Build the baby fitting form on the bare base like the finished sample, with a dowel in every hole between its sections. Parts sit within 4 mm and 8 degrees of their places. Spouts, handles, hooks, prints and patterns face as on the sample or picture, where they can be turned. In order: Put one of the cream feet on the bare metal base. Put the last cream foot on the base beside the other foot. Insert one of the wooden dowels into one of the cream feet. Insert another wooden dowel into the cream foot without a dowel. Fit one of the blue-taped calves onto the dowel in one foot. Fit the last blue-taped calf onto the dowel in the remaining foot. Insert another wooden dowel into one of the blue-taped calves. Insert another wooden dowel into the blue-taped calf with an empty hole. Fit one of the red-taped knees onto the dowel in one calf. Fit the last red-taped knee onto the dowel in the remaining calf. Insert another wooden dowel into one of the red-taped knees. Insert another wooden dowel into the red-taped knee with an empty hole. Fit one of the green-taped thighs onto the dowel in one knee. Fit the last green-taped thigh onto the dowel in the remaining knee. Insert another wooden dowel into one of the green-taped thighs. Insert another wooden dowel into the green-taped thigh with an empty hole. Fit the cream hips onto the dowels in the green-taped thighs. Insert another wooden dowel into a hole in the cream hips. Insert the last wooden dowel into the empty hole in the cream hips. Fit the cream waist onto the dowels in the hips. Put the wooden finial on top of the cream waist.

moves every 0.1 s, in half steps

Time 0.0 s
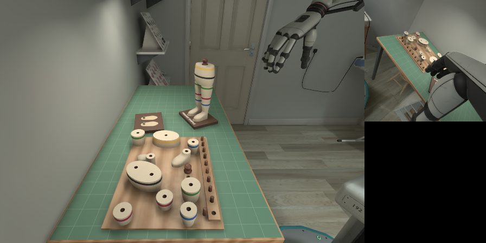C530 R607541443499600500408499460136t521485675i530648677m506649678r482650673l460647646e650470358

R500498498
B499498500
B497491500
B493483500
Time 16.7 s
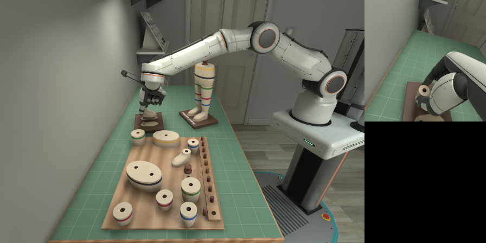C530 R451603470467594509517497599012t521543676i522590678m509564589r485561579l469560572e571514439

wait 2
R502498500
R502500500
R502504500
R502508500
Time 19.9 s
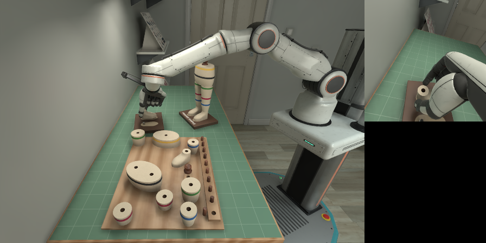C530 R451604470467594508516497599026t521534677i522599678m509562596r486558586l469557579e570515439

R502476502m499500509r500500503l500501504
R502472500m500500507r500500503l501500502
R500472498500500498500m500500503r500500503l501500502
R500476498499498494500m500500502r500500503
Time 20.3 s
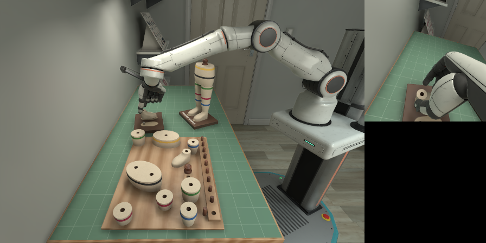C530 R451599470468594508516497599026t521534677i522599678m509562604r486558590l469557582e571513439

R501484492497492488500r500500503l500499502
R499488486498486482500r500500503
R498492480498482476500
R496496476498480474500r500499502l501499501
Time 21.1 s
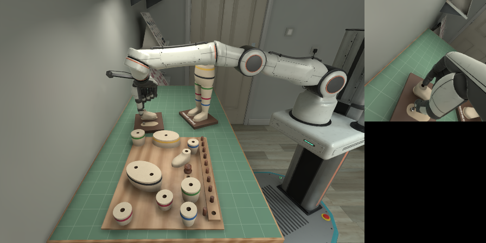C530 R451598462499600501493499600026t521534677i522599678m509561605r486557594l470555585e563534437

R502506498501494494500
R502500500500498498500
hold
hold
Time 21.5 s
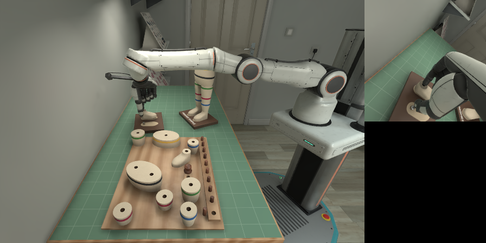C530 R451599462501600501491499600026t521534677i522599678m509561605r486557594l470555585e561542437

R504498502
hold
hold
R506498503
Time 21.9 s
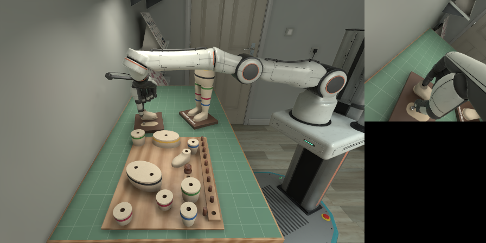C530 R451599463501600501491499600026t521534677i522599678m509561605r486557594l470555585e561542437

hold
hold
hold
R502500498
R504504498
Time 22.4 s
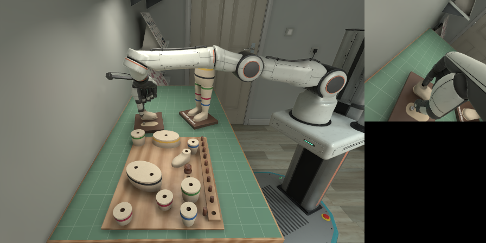C530 R451599463501600501491499600026t521534677i522599678m509561605r486557594l470555585e562540438

R506508497
R506508497
R506512497500498502500i499500500
R508516499
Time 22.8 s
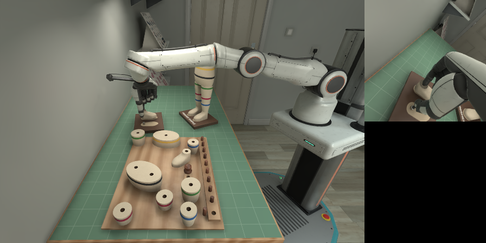C530 R451600462500600502490498599026t521534677i522599678m509562605r486557594l470555585e563534437

R510520499
R508524497498502498500
R508528497
R510532497
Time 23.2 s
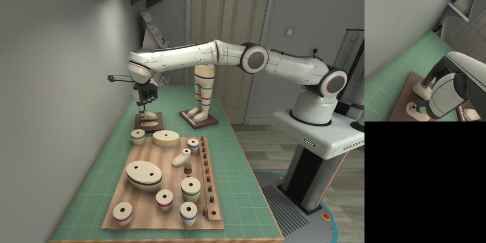C530 R452600463499600504490496599026t521534677i521600678m509562605r486557594l470555585e564532437

R508534497
R508538497i500498500
R510542497i500498501
R512546497
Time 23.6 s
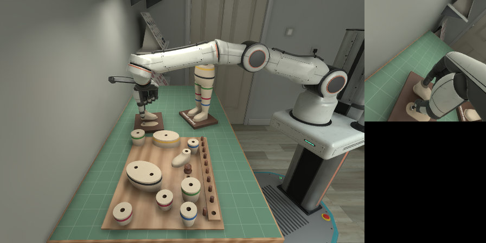C530 R452601463498600505490495599026t521534677i521599677m509562605r486557594l470555585e564530437

R512550495
R512554495
R500500502500500500500
hold
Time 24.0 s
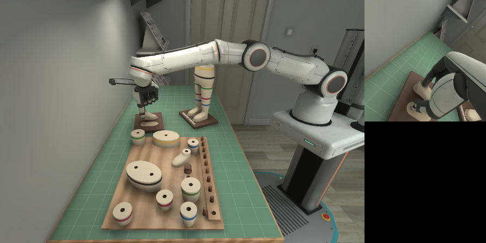C530 R452602463498600508489492599024t521533677i522597678m509562605r486557594l470555585e565529436

hold
R504498502i499501500
Ri499502500
Ri499503500
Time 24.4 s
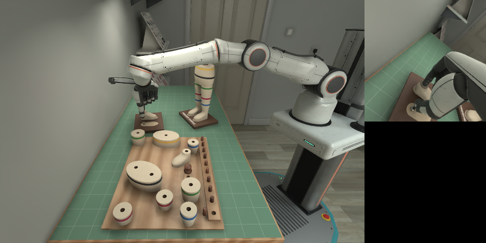C530 R452601463498600506489493599025t521533677i522598678m509562605r486557594l470555585e565529436

R504494500
R504482500498500500500
R504470502496502498500
R502466502492502497500i500500499
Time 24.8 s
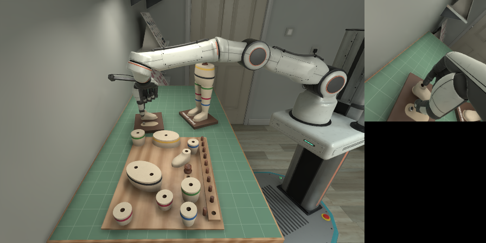C530 R452598463498600505490495599026t521533677i521600678m509562605r486557594l470555585e565529437

R502476502492502497500
hold
R504496500498500498500
hold
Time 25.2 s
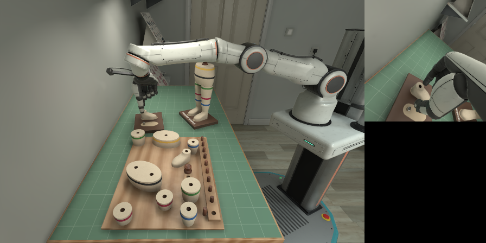C530 R452595463500600501490499600026t521534677i521599678m509562605r486557594l470555585e563533438

hold
hold
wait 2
R502498500
hold
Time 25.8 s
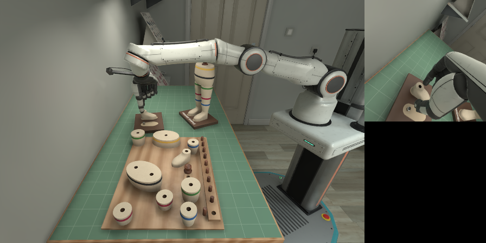C530 R452595463500600501490499600026t521534677i521599678m509562605r486557594l470555585e563533438

hold
hold
R507488493
R516478481
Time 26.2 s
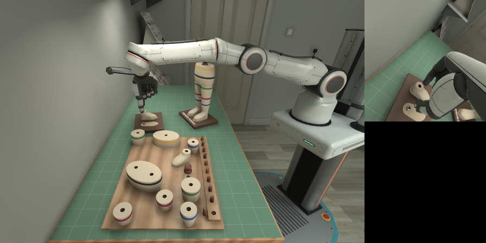C530 R452593462500600501490499600026t521534677i521600678m509562605r486557594l470555585e563533438

R531478463
R545484444500498498500
R557490427498498496500
R563494419499496492500
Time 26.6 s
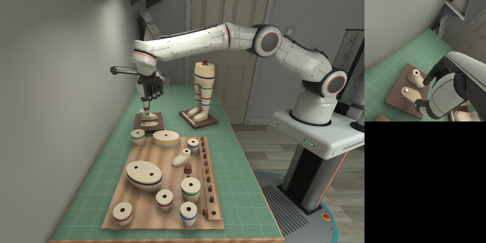C530 R462591449502600500489500599026t521534677i521600678m509562605r486557594l470555585e570516433

R566500414499494488500
R566504414497492486500
R566506414496492482500
R564506415496490478500
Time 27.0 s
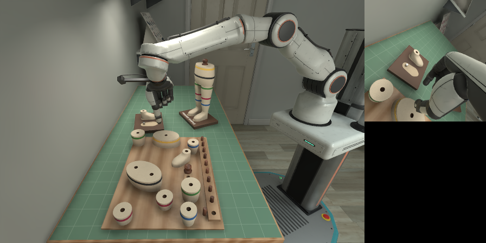C530 R476591430513599499483503599026t521534677i521600678m509562605r486557594l470555585e577507426

R562510413496490476500
R562510413496490478500
R564512413498490480500
R564512415498492482500
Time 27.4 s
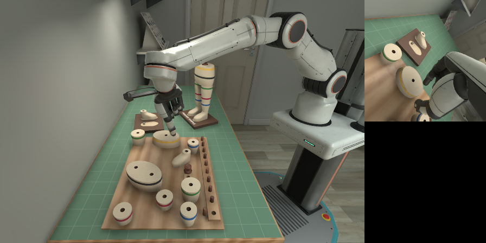C530 R491594410528596499477507597026t521534677i521600678m509562605r486557594l470555585e580507418

R560514419497494484500
R555516427499494488500
R545514442499496492500
R531510463499498494500
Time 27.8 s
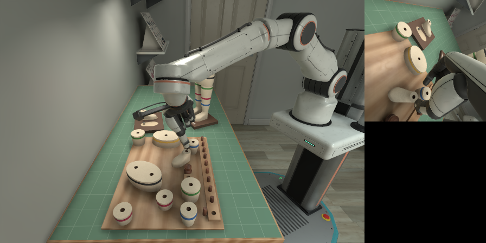C530 R502597395534594500474509596026t521534677i521600678m509562605r486557594l470555585e583508411

R516506483
hold
hold
hold
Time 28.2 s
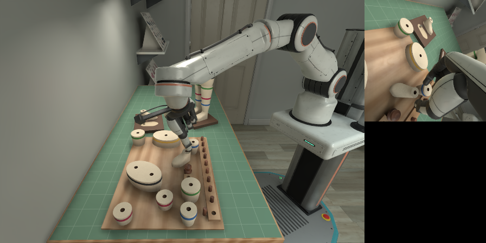C530 R503598394536593500474510596026t521534677i521600678m509562605r486557594l470555585e583508410

hold
R502498500
R502502500
R504512500
R506524503
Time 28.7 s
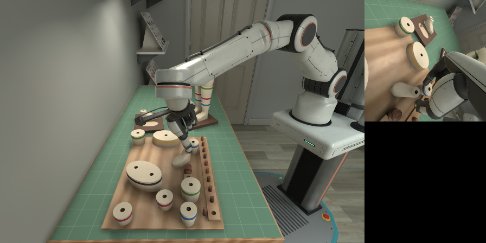C530 R503600394536593500474510596026t521534677i521600678m509562605r486557594l470555585e583509410

R506536501
R504540500
R502534500
R502522502
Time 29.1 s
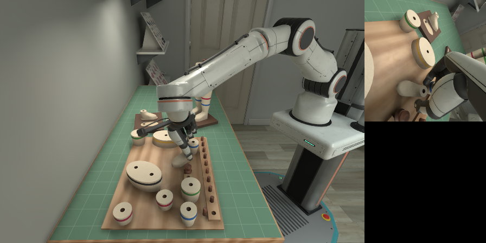C530 R504608393536593500474510596026t521534677i521600678m509562605r486557594l470555585e582511409

R502508502
hold
hold
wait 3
R500500504
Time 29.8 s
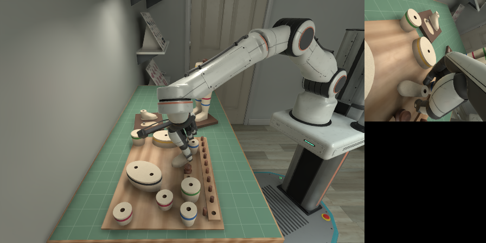C530 R504609393536593500474510596026t521534677i521600678m509562605r486557594l470555585e582511409

R500500504502500500500
hold
hold
hold
Rt500504500i500497500
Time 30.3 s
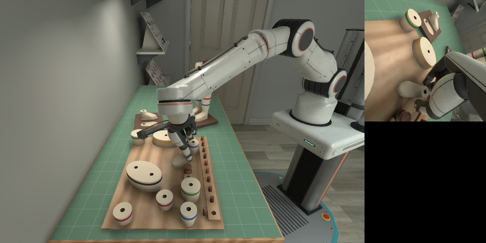C530 R504609394536593501474509596026t521534677i521600678m509562605r486557594l470555585e581512409

Rt500505500
hold
Rt500504500i500497500
Rt500504500i500497500
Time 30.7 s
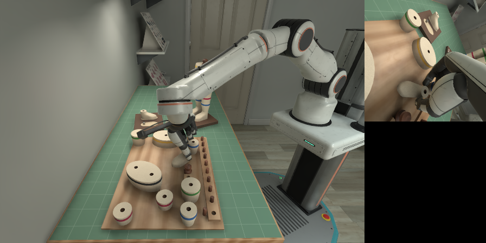C530 R503609394536593501474509596018t522539677i522597678m509562605r486557594l470555585e581512409

Ri500497500
Rt500504500i500497500
Rt500504500i500497500
Rt500504500i500496500
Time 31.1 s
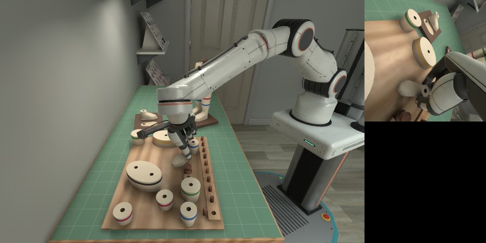C530 R503609394536593501474509596014t522543677i522595678m509562605r486557594l470555585e581512409

Rt500503499i500497499r500500499
R502496502t501509497i501490497m500500496r500500496l500501497
R502490502t501516495i502484495l501501496
R502480502t501517495i502483496m500500495r500500496
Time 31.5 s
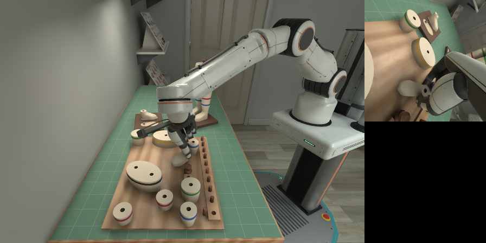C530 R503607394536593501474509596012t522544676i522593677m509562602r486557590l470556581e581511409

R502468502m500500495r500500496l501501496
R502458500500496500500i502484496r500500496
R502450500500486500500m500500496r500501496l501501497
R502444500500476500500m500500496r500501496l500501497
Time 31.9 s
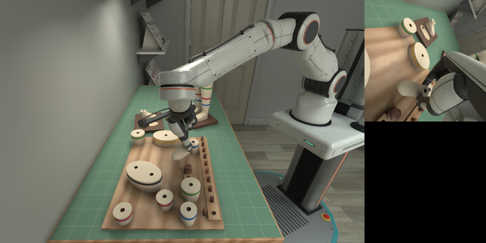C530 R503598394535593503467509594012t522544676i522593678m509562596r486557586l470557577e584507410

R500438502500468500500
R500434502500464500500m500500496r499501496l500501497
R500432504500462500500m500500496r499501496l500501497
R498432504500462500500
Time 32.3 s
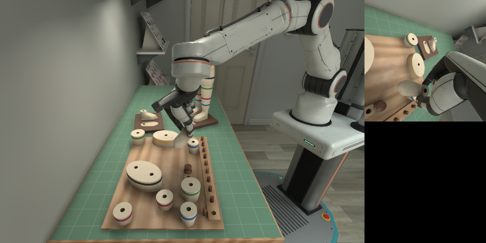C530 R503584395534593513442510581012t522544676i522593678m509562591r486558581l469559574e592497412

R495432506500464502500m500501497r500502498l500501498
R495430510500462502500
R495432512500462500500
R493432515500462500500m500501500r499502499
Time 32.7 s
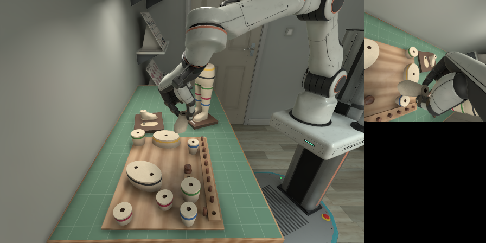C530 R501569397528593522421510560012t522544676i522593678m509563589r486560580l469559572e600488417

R488436519500462502500
R484438523500462502500
R479442528500464500500
R475450536500464500500
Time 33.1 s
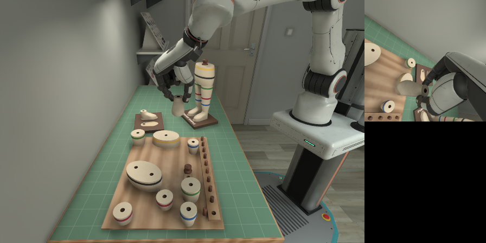C530 R496556403521593530407510535012t522545676i522593678m509564589r485561579l469559572e606481423

R470464543500462502500
R468478547500462502500
R463492551498462502500
R461504551498462502500
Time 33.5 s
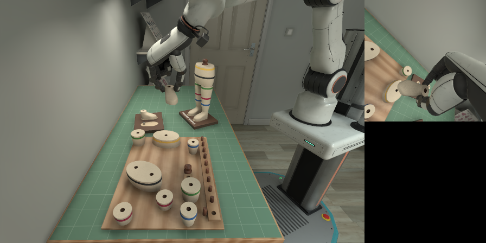C530 R488553413512593534401510506012t522545676i522593678m509564589r485561579l469559572e610478430

R463516551500462502500
R465524549500464502500
R468530547498464502500
R468534547498462502500
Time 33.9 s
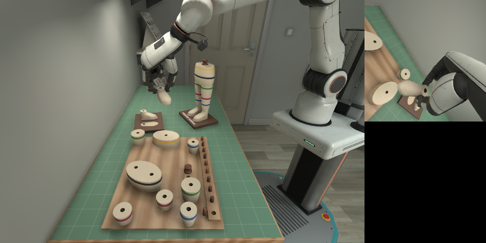C530 R479558424501593536403511477012t522545676i522593678m509564589r485561579l469559572e609477436

R470538545498462502500
R470542543498462502500
R470544543498462502500
R470544545498462502500
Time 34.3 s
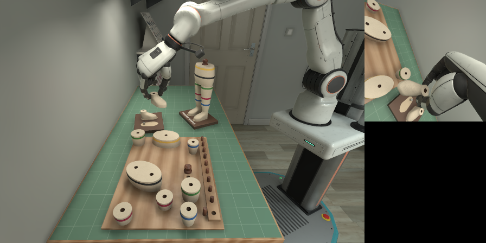C530 R472568433490593535414510449012t522545676i522593678m509564589r485561579l469559572e605479441

R472544544498464502500
R472546542498462500500
R472548542498462500500
R472548542498462500500
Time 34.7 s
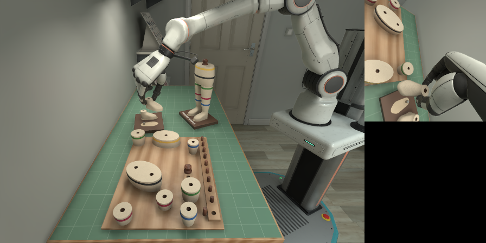C530 R464577442481593531433510427012t522545676i522593678m509564589r485561579l469559572e597484446

R474548540498462500500
R474548538498462500500
R476548538498462500500t500516495i503483495
R479546536498462500500
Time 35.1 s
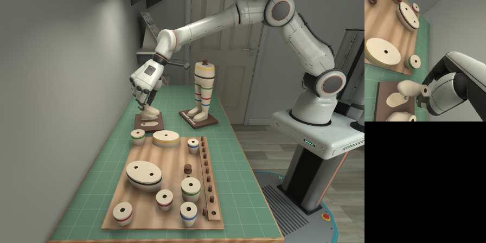C530 R458588450473593523457510410012t522545676i522593678m509564589r485561579l469559572e586494453

R481536530500464500500
R486528525500466500500
R490520517500474500500
R495516514500484500500
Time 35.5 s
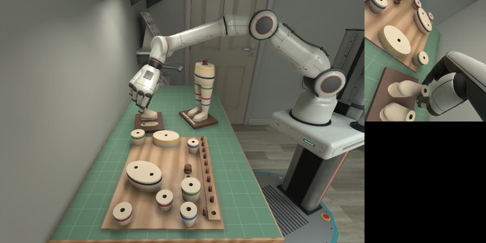C530 R454594455468593516479509403012t521544676i522592678m509564589r485561579l469559572e577505458

R497506506
R502500502500498500500
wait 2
R502498500
hold
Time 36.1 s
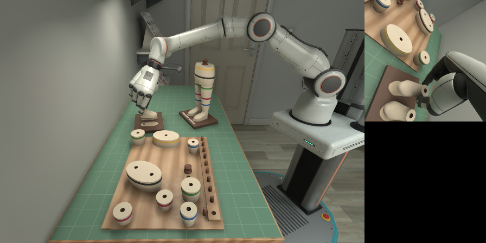C530 R454595455468593515481509402012t521544676i522592678m509564589r485561579l469559572e576507459

R502498498
hold
hold
hold
R500512500500502500500
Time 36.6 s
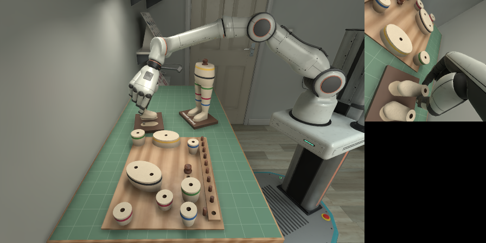C530 R454595455468593515481509402012t521544676i522592678m509564589r485561579l469559572e575507459

R498526502500504500500
R498532500500506500500
R500528500500506500500
R504516498
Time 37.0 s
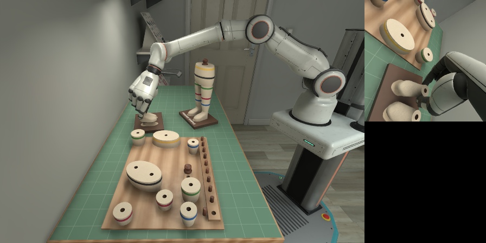C530 R453601455469594517477509403012t521544676i522592678m509564589r485561579l469559572e574509459

hold
R502496498500500502500
hold
R502498500
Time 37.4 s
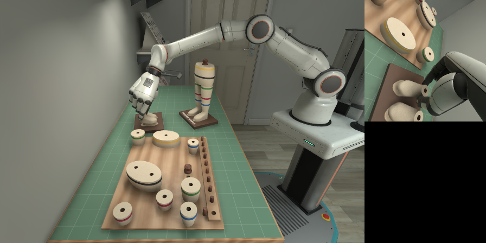C530 R453602455469594517476509403012t521544676i522592678m509564589r485561579l469559572e574509459

hold
hold
R504500498
R504504498
R502508500
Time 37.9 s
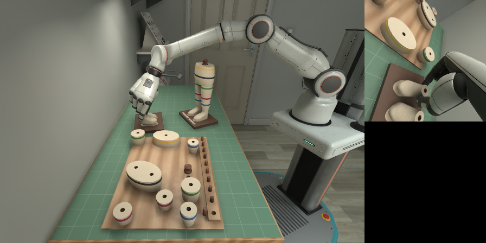C530 R454603455469594517476509403012t521544676i522592678m509564589r485561579l469559572e574509459

R502510500
R502510500
R502514500
R504518500
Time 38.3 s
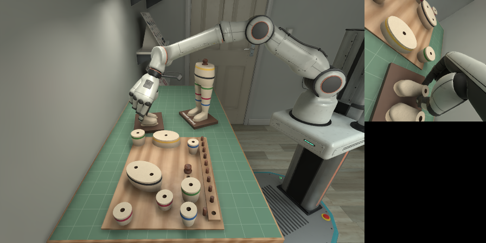C530 R453604455468593516476509403013t521544676i522592677m509564589r485561579l469559572e574509459

R504520500
R506520501
R506522503
R506524503t503517496i502485496
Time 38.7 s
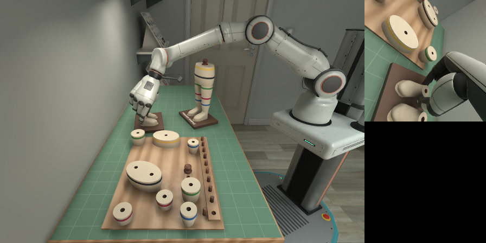C530 R454606455468593516476509403013t520544676i522592677m509564589r485561579l469559572e574510459

R506526503
R506526503
R506528503
R500498500500500500500
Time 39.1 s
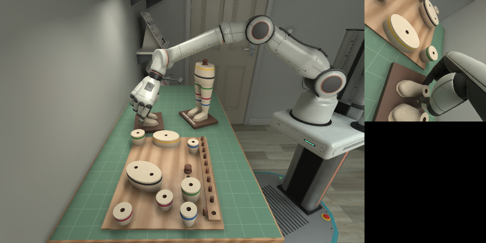C530 R454607455468593516476509403013t520544676i522592677m509564589r485561579l469559572e574510459

R500498502500500498500
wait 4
R502498500
hold
R502498500
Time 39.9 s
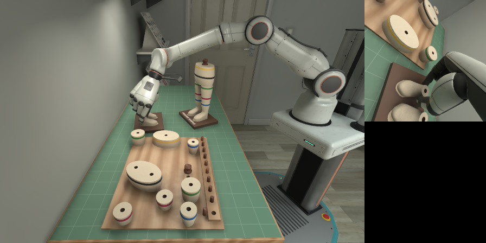C530 R454606455468594516476509403013t521544676i522593677m509564589r485561579l469559572e574510459

Rt501517495
Rt501516495i502485496
Rt500508498i501493498
R502500502t500499500i500501500
hold
Rt500498500i500501500
R502498500t500498500i500501500r501500500l499500500
R502496500t500496500i500503500
R502490500t500492500i500506500m500499507r501499502l500499502
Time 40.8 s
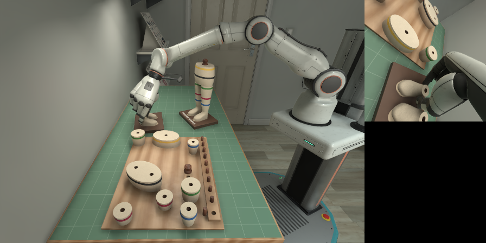C530 R454606455468593516476509403018t521541676i522596678m509564589r486561579l468559572e574510459

R502486500i500506500m500497510r500497509l501497507
R502476500i500503500m500498511r499498506l503496507
R502464498i500499500m500500508r499499504l502498507
R502460498m500501506r500497505l501501504
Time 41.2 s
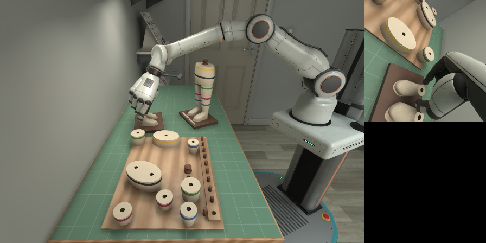C530 R454601455468593516476509403025t521534676i522601678m509561601r486558586l470555579e575508459

R502470498l500501504
R502484500r500498504l500500503
R502492500r500501502
Rm499500501r500501502
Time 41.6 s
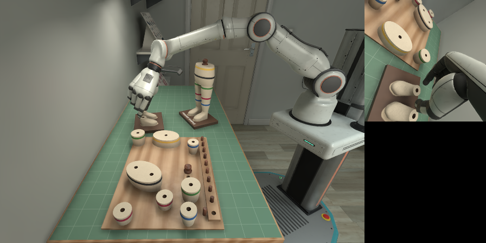C530 R454597455468593516476509403025t521534676i522600678m509562605r486556592l469556584e576507459

Rr500501502l501499501
hold
R502496502500504500500
R501492508500510500500
